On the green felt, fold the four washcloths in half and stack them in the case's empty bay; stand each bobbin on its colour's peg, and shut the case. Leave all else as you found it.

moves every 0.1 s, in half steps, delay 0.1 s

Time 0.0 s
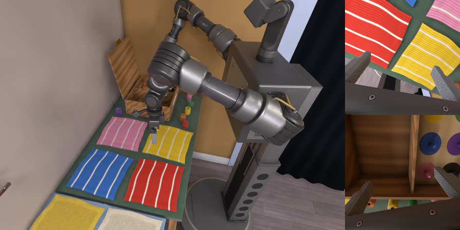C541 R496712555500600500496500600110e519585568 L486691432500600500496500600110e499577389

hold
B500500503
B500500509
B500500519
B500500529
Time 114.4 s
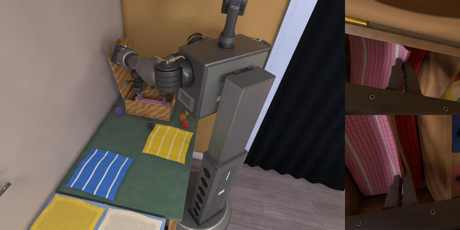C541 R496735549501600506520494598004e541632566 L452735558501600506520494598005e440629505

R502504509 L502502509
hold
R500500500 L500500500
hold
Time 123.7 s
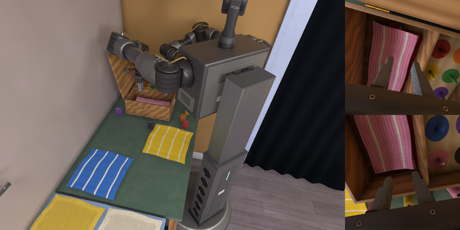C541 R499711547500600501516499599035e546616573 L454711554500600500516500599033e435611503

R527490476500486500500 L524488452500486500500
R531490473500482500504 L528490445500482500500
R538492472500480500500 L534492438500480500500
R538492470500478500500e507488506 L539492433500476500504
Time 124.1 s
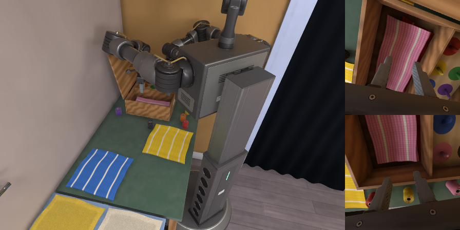C541 R504709542500600500506500600039e548615575 L459709545500600501507499600037e430610498

R540494471500476500500 L540494432498476500500
R538494470500474500504 L540494432498476500500
R536498472498476500500 L539498435498476500500
R531496475498478500500 L535496443500478500504
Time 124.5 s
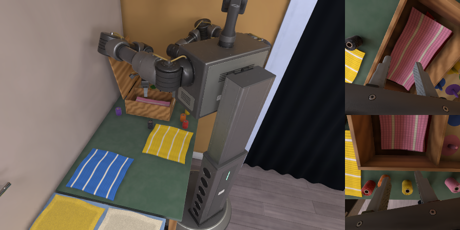C541 R511708536500600501490499600043e549613576 L466708532500600500491500600041e427611495

R526496480500482500500 L530496452500482498500
R520496484500486500500 L524496463500486498500
R513498491500492498500 L516498475
hold
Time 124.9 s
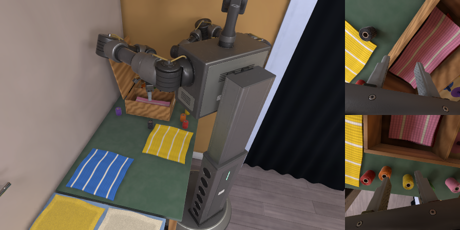C541 R516707533500600500479500598043e550613576 L472707523500600501479499598045e426612493

hold
R500500500
hold
B500500503
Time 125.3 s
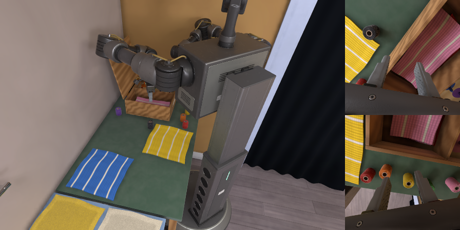C541 R516707533500600500479500598043e549613576 L472707523500600500479500598045e426612494

B500500511
B500500523
L498500500500498500500 B500500536
L497500497 B500500548
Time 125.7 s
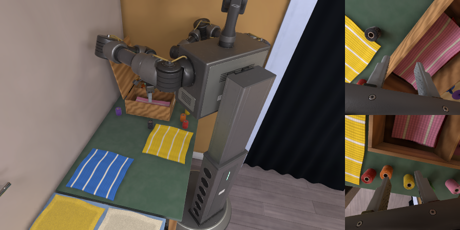C541 R513707531500600500475500597043e543613575 L470707519500600500475500597045e424612486

R497500497 B500500559
B500500567
R499500498500498500500 L499500498 B500500574
B500500579
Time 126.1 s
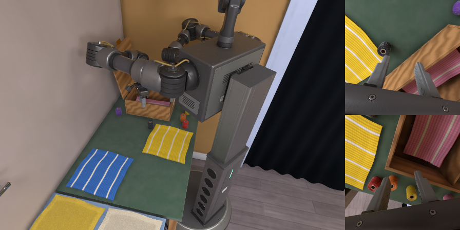C541 R500707521500600500459500591043e520613569 L459707502500600500458500591045e420612460

B500500582
B500500583
B500500581
B500500578
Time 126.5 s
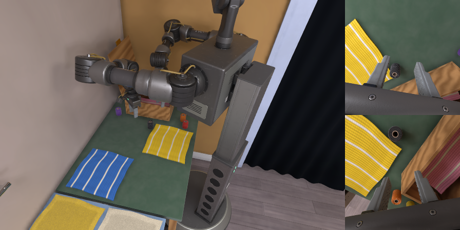C541 R486707505500600500438500579043e494613556 L450707477500600500438500579045e422612426

B500500573
B500500566
B500500556
B500500546
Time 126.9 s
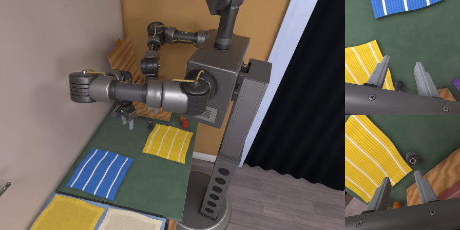C541 R477707488500600500424500564043e476613541 L448707454500600501424500565045e429612400

B500500535
B500500524
R501500502 L501498504 B500500511
R501500504
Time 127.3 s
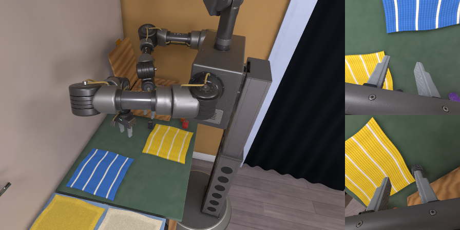C541 R474707480500600500418500557043e469613534 L448707443500600501418500557045e434612390

hold
hold
R502498500500502500500
hold
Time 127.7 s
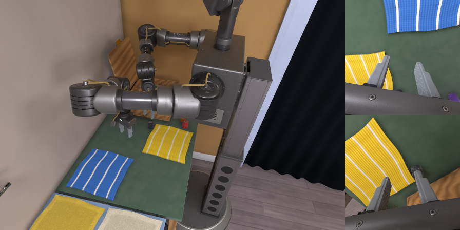C541 R474707481500600500418500557043e470613535 L448707444500600500418500557045e434612391

R500500498
hold
hold
hold
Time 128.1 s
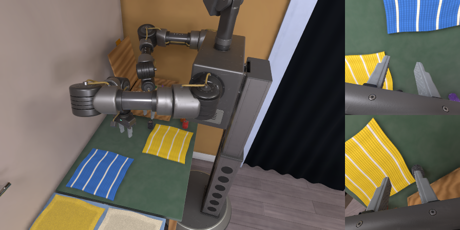C541 R474707480500600500418500558043e470613535 L448707444500600501418500558045e434612391

hold
R514504503500496500500 L518506500500496500500
R529510507500492502500e499494496 L539512501500492502500
R544516513500488502500e499490496 L561516503500490500500
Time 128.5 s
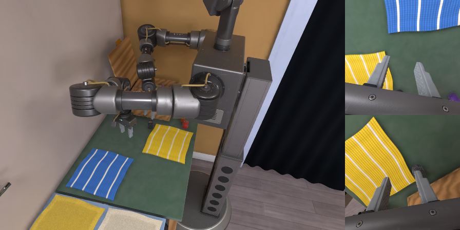C541 R477708481500600500417500556043e470613535 L451708444500600500417500556045e434613392

R552516515500486500500e499496496 L569518505500488500500
R558518516500484500500e500510500 L577520505500484500500e502520544
R560522517500484500500e500522500 L583522504500484500500e504510561
R562524517500484500500 L585522505500484500500e507514570
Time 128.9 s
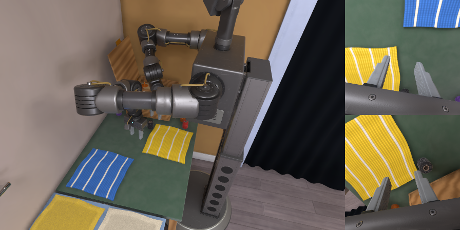C541 R487712484499600500412499547043e469614534 L465712444499600501412499547045e434617400

R562526517500484498500 L587524507498484500500e508524574
R560526517500484498500 L583528506499484498500e517538572
R556528514500484500500 L577528505500484498500
R550530513500486500500 L569530505500486500500
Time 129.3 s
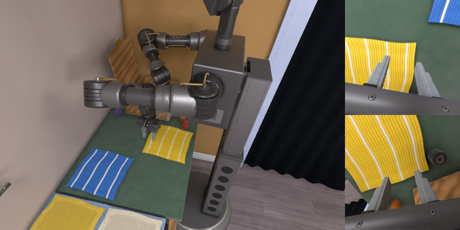C541 R498717487500600500407500538043e470620533 L481717446500600500408500538045e436622414

R543532509500488500500 L559532502500488500500
R535538509500492500500 L549538504500492500500
R529544507500492500500 L541544502500494500500
R525552506500494500500 L536552503500494500500
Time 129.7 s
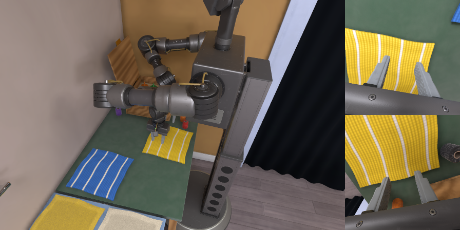C541 R506724489500600500405500532043e471629532 L491724446500600500405500532045e440632422

R524552504500494500500e516564510 L533554502500494500500
R520548503500496500500e517560513 L526550502500494500500
R516540504500496500500 L520540501
R509526504 L512524501
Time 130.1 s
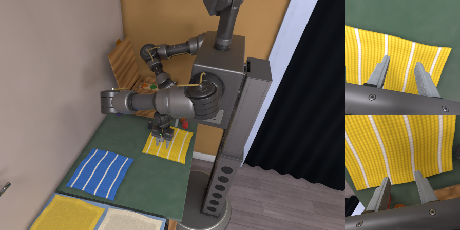C541 R509733490500600500404500528043e474640534 L497733447500600500404500528045e444642425

hold
hold
hold
R500510498 L500510500
R502520499 L502522500
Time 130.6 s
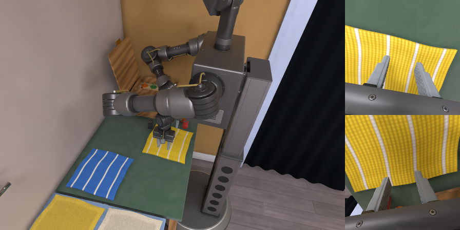C541 R510735490500600500404500528043e475642534 L497735447500600500404500529045e445644425

R506532500 L504532499
R506536501500502500500 L504534499
R506534501 L504534499
R504530501 L502530500
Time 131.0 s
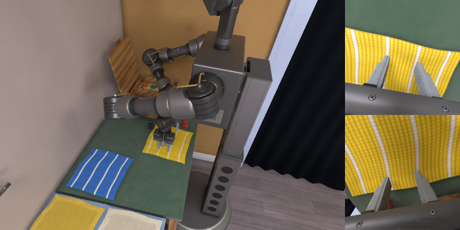C541 R511741490500600500404500529043e477648535 L498741447500600500404500529045e447649422

R502522499 L502524500
R500516498 L500516500
R500512500 L502512500
R500510500 L500510500
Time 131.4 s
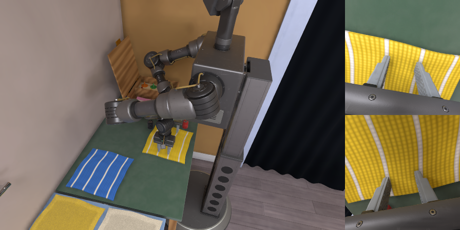C541 R511745490500600500404500529043e479651536 L498745447500600500404500529045e448652421

R500508500 L500508500
R500506500e507512506 L500506500
Re506512508
R500504500
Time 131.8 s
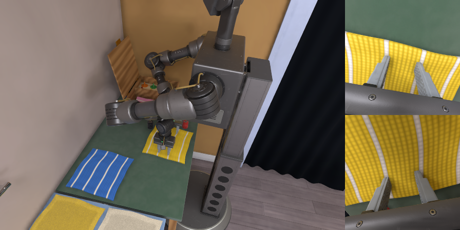C541 R511746490500600500404500529043e480652537 L498746447500600500404500529045e448653421

hold
L500504500
hold
R500504500500500500496 L500504500500500500493
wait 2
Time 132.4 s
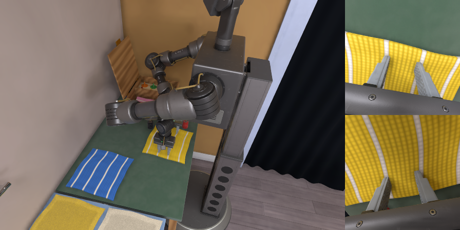C541 R511746490500600500404500529043e480653537 L498746447500600500404500529040e448653421

hold
hold
hold
R500504500500500500493 L500504500500500500494
hold
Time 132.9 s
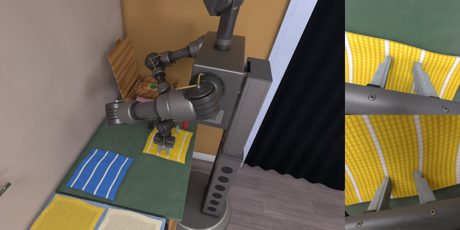C541 R511746490500600500404500529035e480653537 L498746447500600500404500529035e448653421

hold
hold
R500504500500500500494 L500504500500500500494
hold
hold
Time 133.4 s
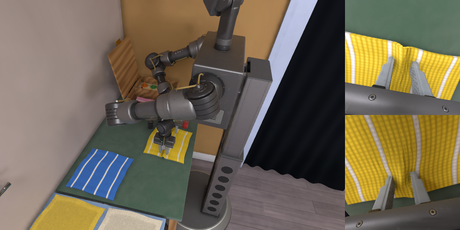C541 R511746490500600500404500529029e480653537 L498746447500600500404500529030e448653421

hold
R500504500500500500494 L500504500500500500494
hold
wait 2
R500504500500500500494 L500504500500500500494
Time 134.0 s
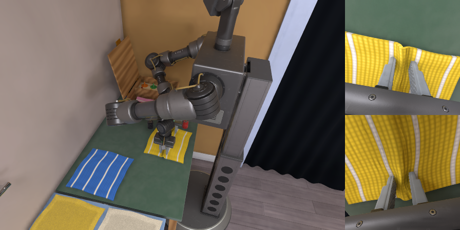C541 R511746490500600500404500529024e480653537 L498746447500600500404500529025e448653421

hold
hold
hold
R500504500500500500494 L498504500500500500494
hold
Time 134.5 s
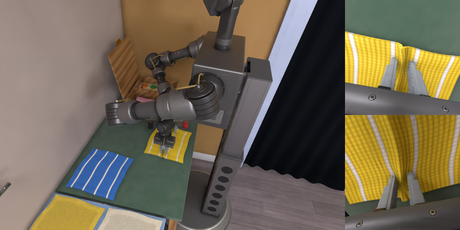C541 R511746490500600500404500529019e480653537 L498746447499600500404500529020e448653421

hold
hold
R500504502500500500493 L500504500500500500493
R500504502500500500493 L500504500500500500493
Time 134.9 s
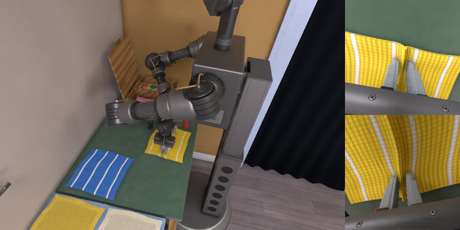C541 R511746490499600500404499529008e480653537 L498746447500600500404500529008e448653421

hold
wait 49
R498496501 L498494500
R498486501 L498486500
R498474501 L498474500
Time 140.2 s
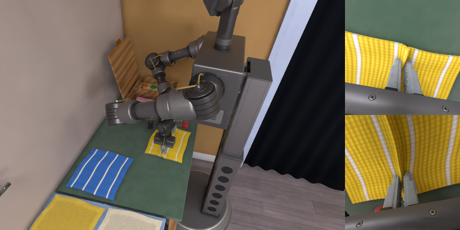C541 R511746490499600500404499529006e480652537 L498745447500600500404500529006e447652421

R500466500 L500468500
R500462500 L502462500
R502462500 L500460500500502500495
R500458500 L500458500
